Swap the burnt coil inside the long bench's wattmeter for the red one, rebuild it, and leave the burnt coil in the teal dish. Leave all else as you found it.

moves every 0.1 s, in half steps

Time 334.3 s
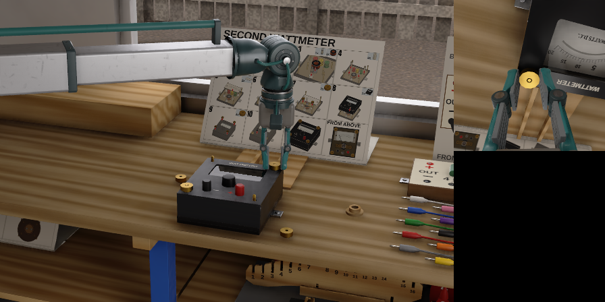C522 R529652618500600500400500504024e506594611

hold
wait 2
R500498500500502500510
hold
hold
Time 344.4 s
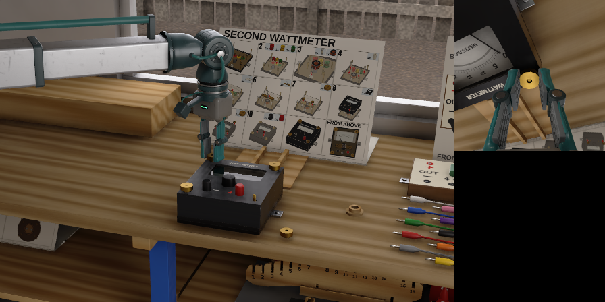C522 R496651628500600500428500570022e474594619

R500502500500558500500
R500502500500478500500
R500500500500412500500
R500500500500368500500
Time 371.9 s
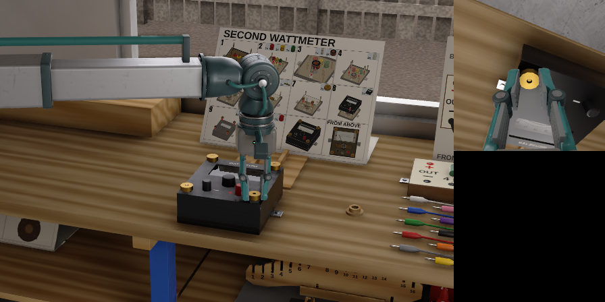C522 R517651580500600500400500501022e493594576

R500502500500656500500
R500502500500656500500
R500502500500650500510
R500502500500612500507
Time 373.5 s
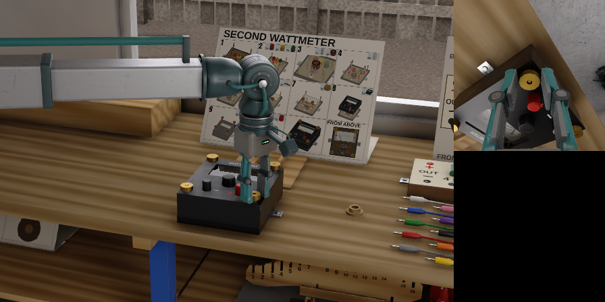C522 R518652580500600500430500428029e493594576

R500500500500342500500
R500500500500344500500
R500500500500344500500
R500500500500344500500
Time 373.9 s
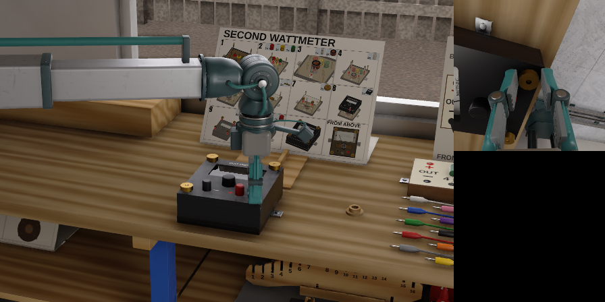C522 R518652580500600500513500401029e493594576

R500500500500344500500
R500500500500344500500
R500500500500344500500
R500500500500344500500
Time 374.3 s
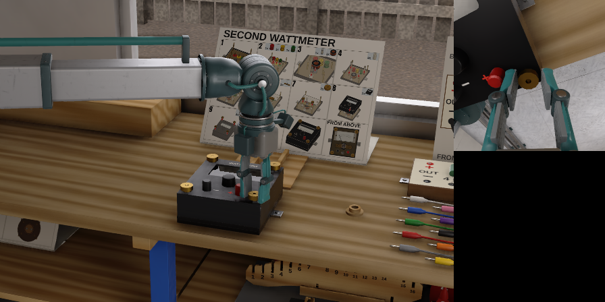C522 R518652580500600500585500448029e493594576

R500500500500344500500
R500500500500344500500
R500500500500342500500
R500500500500342500500
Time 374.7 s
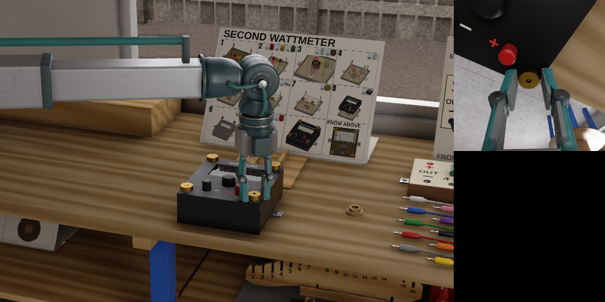C522 R518652580500600500594500534029e493594576

R500500500500350500484
R500500500500390500500
R500500500500444500500
R500500500500522500500
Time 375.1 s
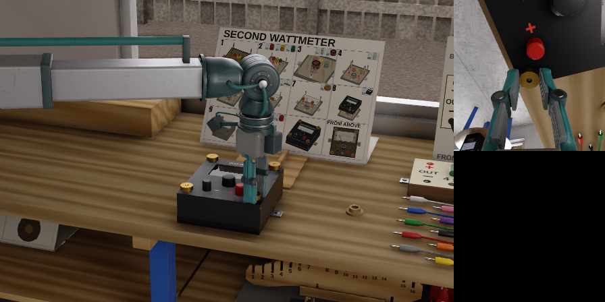C522 R518652580500600500551500586024e493594576

R500500500500588500500
R500500500500632500500
R500500500500650500500
R500500500500656500500
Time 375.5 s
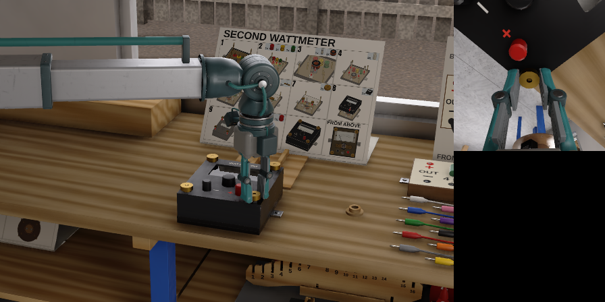C522 R518652580500600500591500542024e493594576

R500500500500656500500
R501500501500656500500
R501500501500656500500
R501500501500658500500
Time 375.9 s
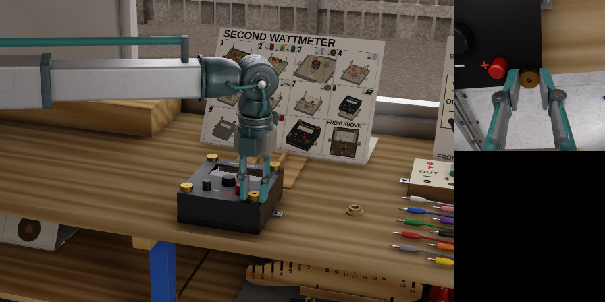C522 R517652580500600500594500466024e493594576

R501500501500658500500
R503500500500656500500
R503500500500656500500
R503500500500656500500
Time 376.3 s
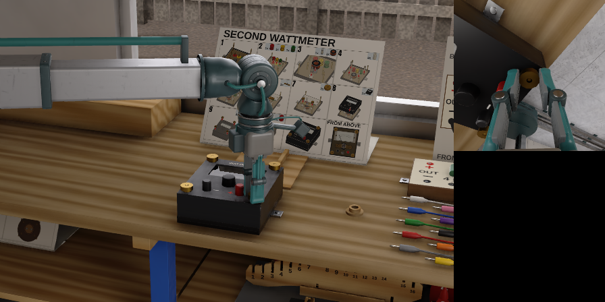C522 R517652580500600500521500402024e492594576

R503500500500656500500
R504500499500656500500
R504500499500656500500
R504498499500658500500
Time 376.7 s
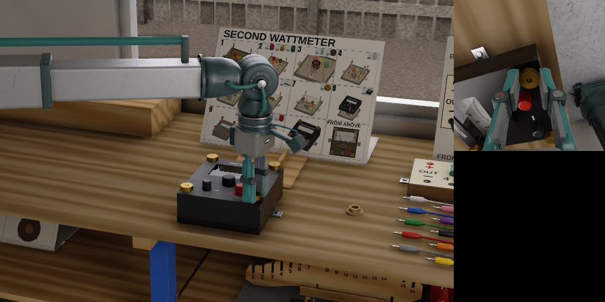C522 R517652580500600500446500416024e493594576

R503498497500658500500
R503498497500658500500
R503498497500656500500
R501498496500656500500
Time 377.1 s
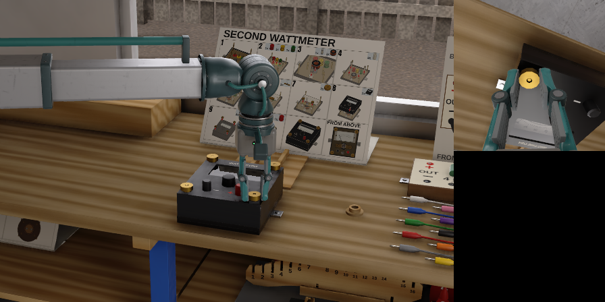C522 R517652580500600500400500501024e493594576

R501498496500656500500
R500498497500656500500
R500498497500650500510
R500498497500612500505
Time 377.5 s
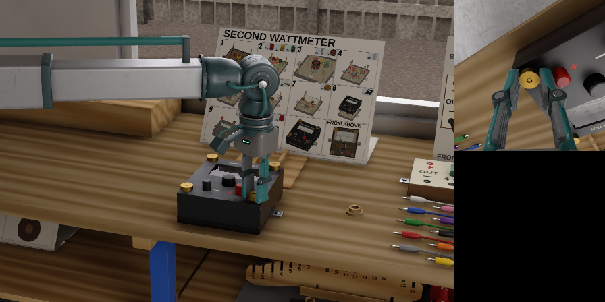C522 R518652580500600500430500571024e493594576

R500498497500566500500
R500498497500528500500
hold
hold
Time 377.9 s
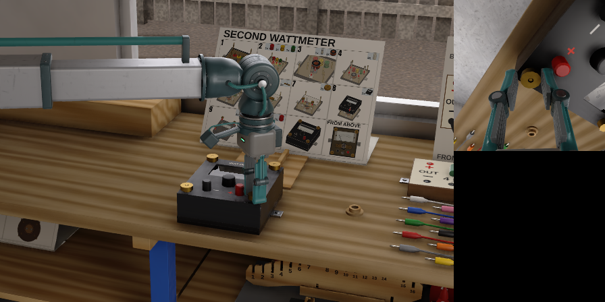C522 R518652580500600500463500593029e493594576

hold
hold
hold
R499500501500450500500
R499500501500400500500
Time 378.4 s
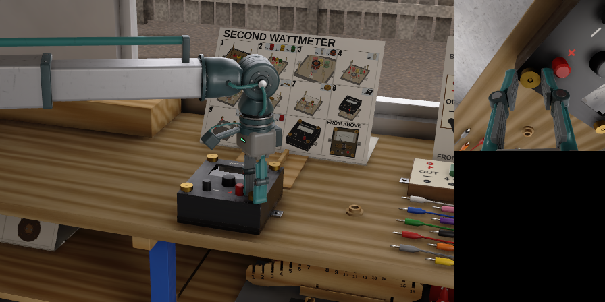C522 R518652580500600500459500591029e493594576

R500500500500360500500
R500500500500348500500
R500500500500344500500
R500500500500344500500
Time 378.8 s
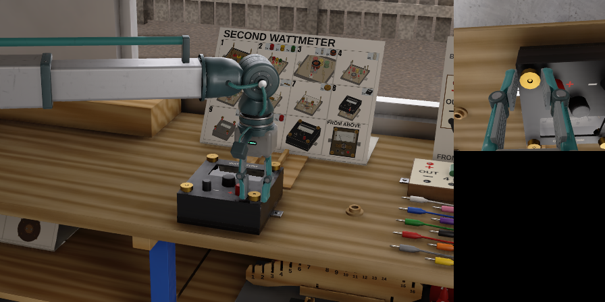C522 R518652580500600500402500520029e493594576

R500500500500344500500
R500500500500344500500
R500500500500344500500
R500500500500344500500
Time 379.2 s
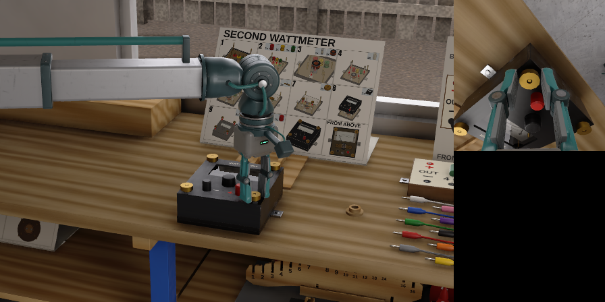C522 R518652580500600500423500436029e493594576

R500500500500344500500
R500500500500344500500
R500500500500344500500
R500500500500344500500
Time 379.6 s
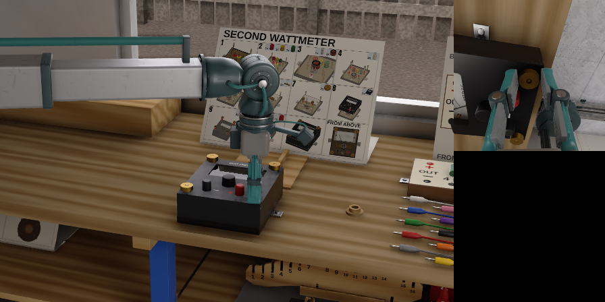C522 R518652580500600500501500400029e493594576

R500500500500342500500
R500500500500342500500
R500500500500344500500
R500500500500344500500
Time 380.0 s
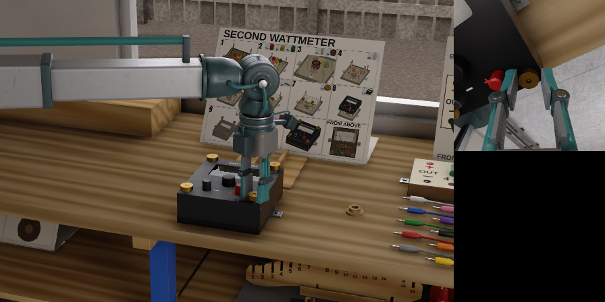C522 R518652580500600500579500439029e493594576

R500500500500344500500
R500500500500344500500
R500500500500344500500
R500500500500344500500
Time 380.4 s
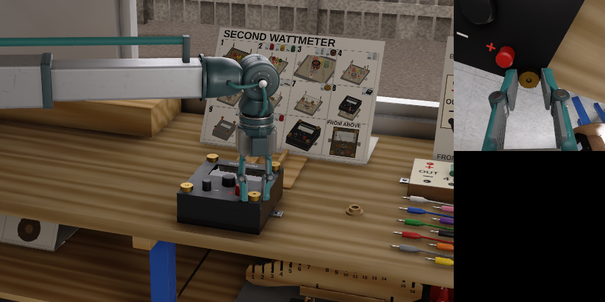C522 R518652580500600500597500523029e493594576

R500500500500344500500
R500500500500350500484
R500500500500388500500
R500500500500442500500
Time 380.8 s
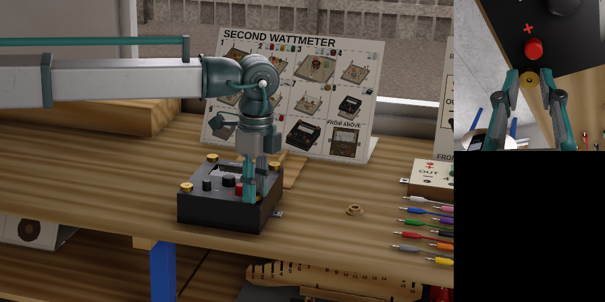C522 R518652580500600500553500585024e493594576

R500500500500522500500
R500500500500590500500
R500500500500634500500
R500500500500650500500
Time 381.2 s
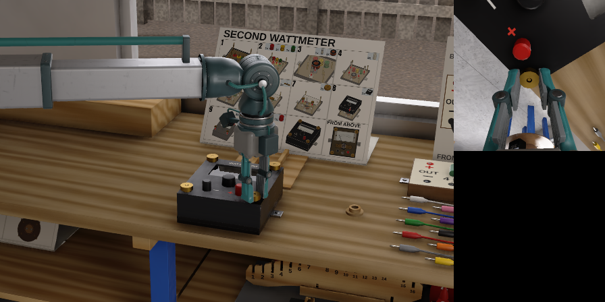C522 R518652580500600500586500552022e493594576

R500500500500654500500
R500500500500656500500
R500500500500656500500
R501500501500656500500
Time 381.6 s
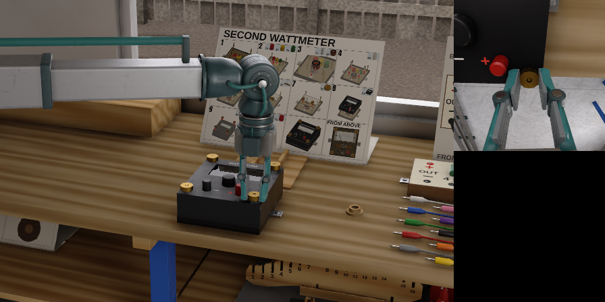C522 R517652580500600500594500466022e493594576

R501500501500656500500
R503500500500658500500
R503500500500658500500
R503500500500658500500
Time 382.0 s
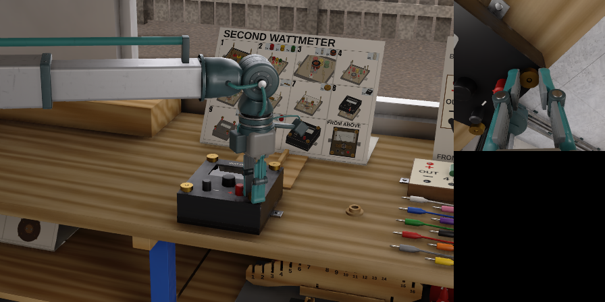C522 R517652580500600500532500405022e493594576

R503500500499656499500
R503500500500656500500
R503500500500656500500
R503500500500656500500
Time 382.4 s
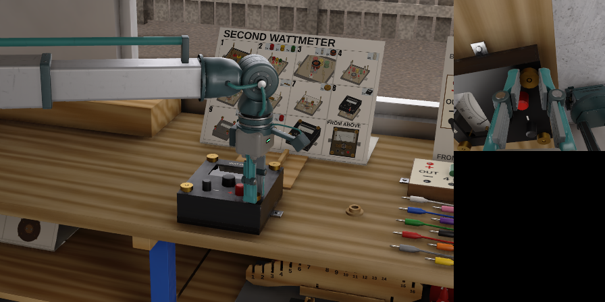C522 R517652580500600500446500416022e493594576

R503500497500656500500
R503500497500656500500
R503500497499658501500
R501500499499658501500
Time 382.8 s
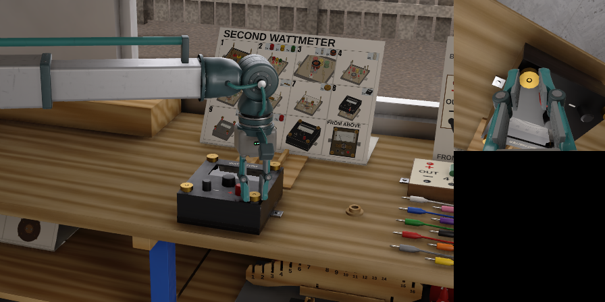C522 R517652580500600500401500490022e493594576

R501498499500656500500
R501498499500656500500
R500498497500656500500
R500498497500650500510
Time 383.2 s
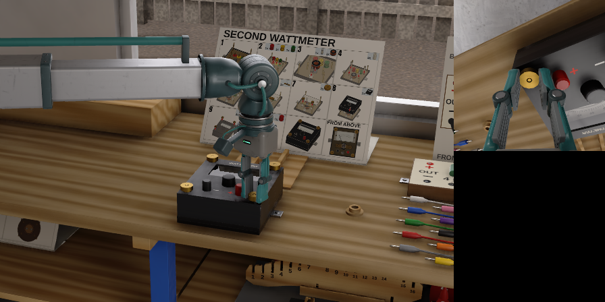C522 R518652580500600500430500571022e493594576

R500498497500612500507
R500498497500558500500
R500500500500478500500
R501502501500412500500
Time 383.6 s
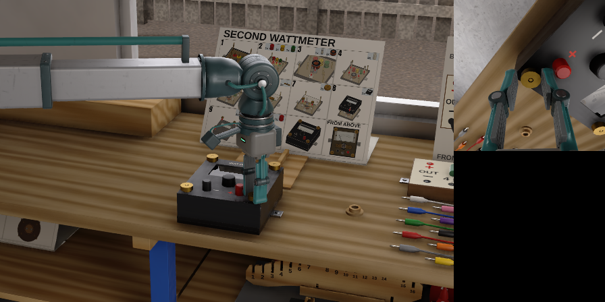C522 R518652580500600500451500587029e493594576

R499500501500366500500
R500500500500350500500
R500500500500344500500
R500500500500344500500
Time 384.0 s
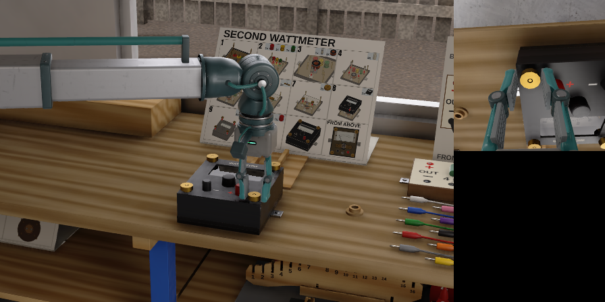C522 R518652580500600500402500521029e493594576

R500500500500344500500
R500500500500344500500
R500500500500344500500
R500500500500344500500
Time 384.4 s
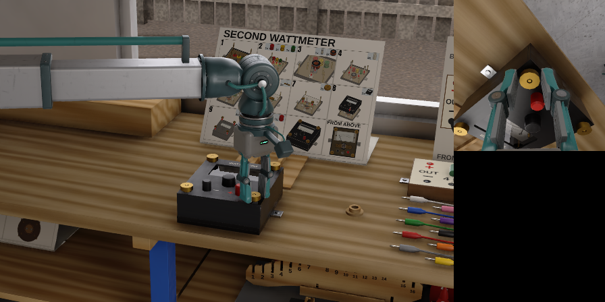C522 R518652580500600500416500446029e493594576

R500500500500344500500
R500500500500344500500
R500500500500344500500
R500500500500344500500
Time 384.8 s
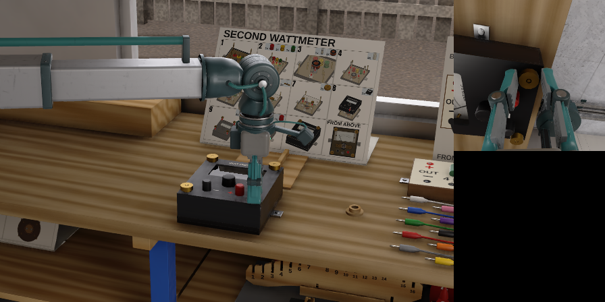C522 R518652580500600500501500400029e493594576

R500500500499344499500
R500500500499344499500
R500500500500344500500
R500500500500344500500
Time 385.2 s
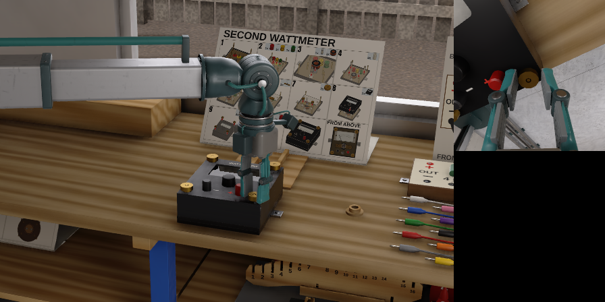C522 R518652580500600500579500438029e493594576

R500500500500344500500
R500500500500344500500
R500500500500344500500
R500500500500344500500
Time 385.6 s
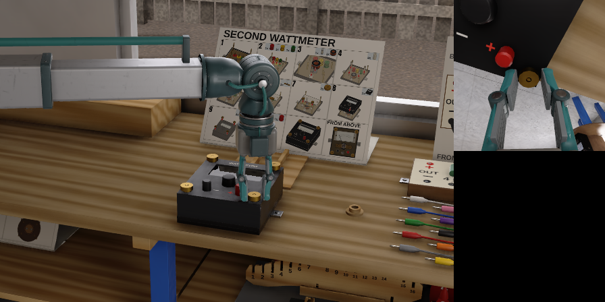C522 R518652580500600500597500523029e493594576

R500500500500342500500
R500500500500352500484
R500500500500392500500
hold
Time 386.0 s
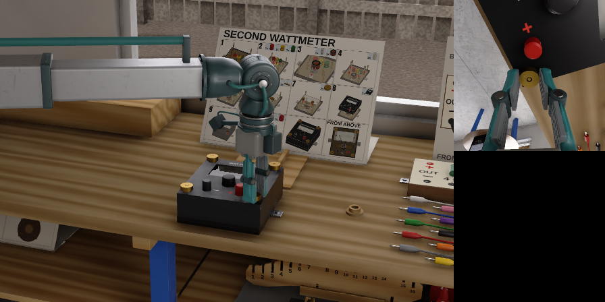C522 R518652580500600500555500584024e493594576

hold
hold
hold
hold
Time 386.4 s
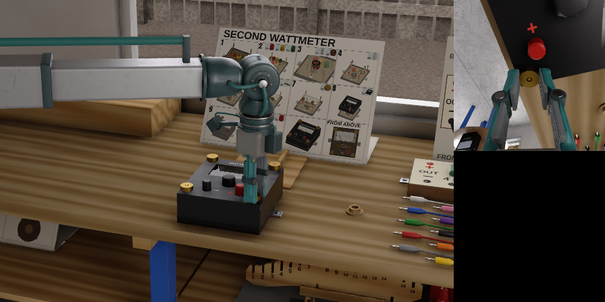C522 R518652580500600500551500586023e493594576

hold
R499500501500546500500
R500500500500592500500
R500500500500628500500
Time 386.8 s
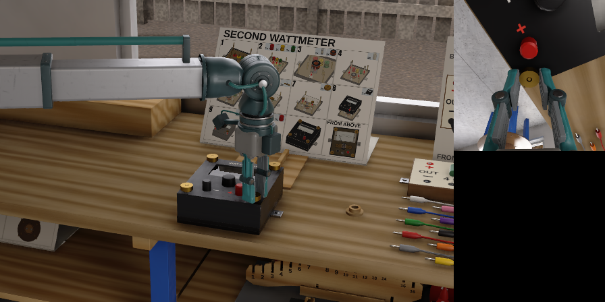C522 R518652580500600500574500568023e493594576

R500500500500638500500
R500500500500642500500
R500500500500644500500
R501500501500644500500
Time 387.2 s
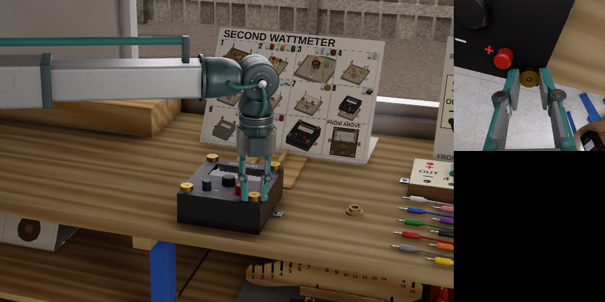C522 R517652580500600500600500503023e493594576

R501500501500644500500
R501500501500644500500
R501500501500644500500
R503500500500644500500
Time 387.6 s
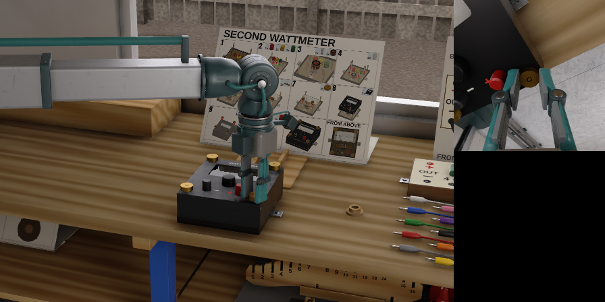C522 R517652580500600500563500422023e493594576

R503500500500642500500
R503500500500642500500
R503500500500644500500
R503500500500644500500
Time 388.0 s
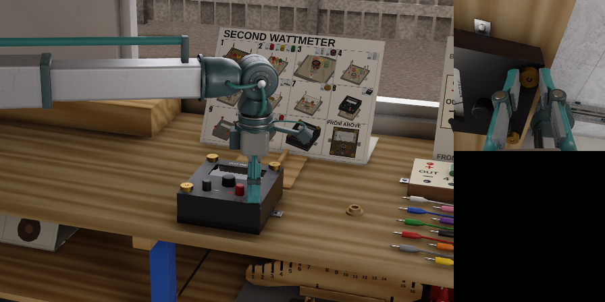C522 R517652580500600500486500401023e493594576

R504500499500644500500
R504500499500644500500
R504500499500644500500
R501500499500644500500
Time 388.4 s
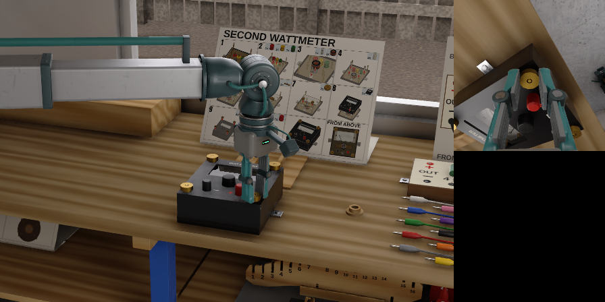C522 R518652580500600500424500435023e493594576

R500500500500644500500
R500500500500646500500
R500500500500648500500
R501500501500648500500
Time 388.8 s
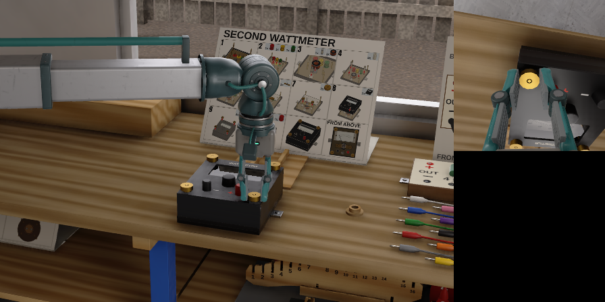C522 R517652580500600500402500521024e493594576

R501500501500640500500
R503500500500600500500
R501500499500556500500
hold
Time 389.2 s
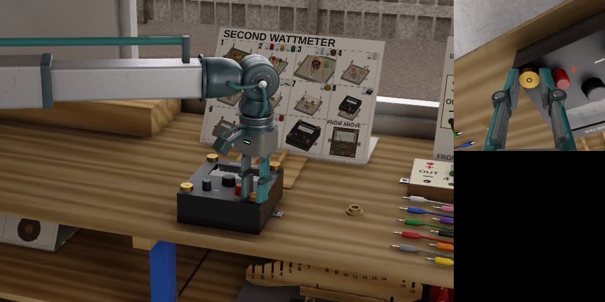C522 R517652580500600500426500567024e493594576

hold
hold
hold
R501500499499502499510
R501500499499502499505
